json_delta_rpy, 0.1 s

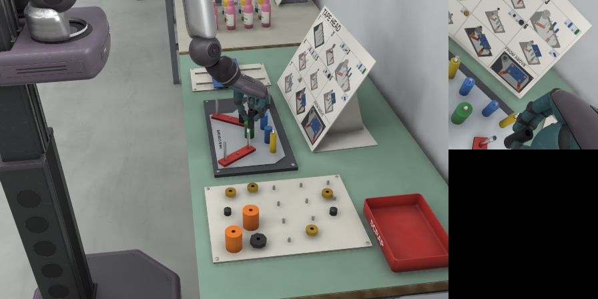R 498 -20 135, 0 -1 -100, 99 15 0, 9, tips 15 34 124, 24 59 125, 6 58 125, -10 42 56, -22 41 51. Base. Camera 330 -1174 845, 7 82 -57, 99 -11 -3

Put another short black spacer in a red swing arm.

{"arm": {"position": {"x": -1.0, "y": 1.3, "z": -2.4}, "rotation": {"roll": -0.1, "pitch": 0.0, "yaw": 0.4}, "grip": 0.00}}
